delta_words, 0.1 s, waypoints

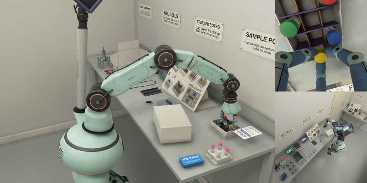R 465 757 1132, 14 99 -1, 93 -13 -35, 18, tips 0 -18 146, 14 8 146, -15 8 146. Base. Camera 813, -2 43 90, 100 4 0

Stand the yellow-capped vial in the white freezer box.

R right 0 tipaway 1 close 14t500502499i498498499m502498499 B500500500
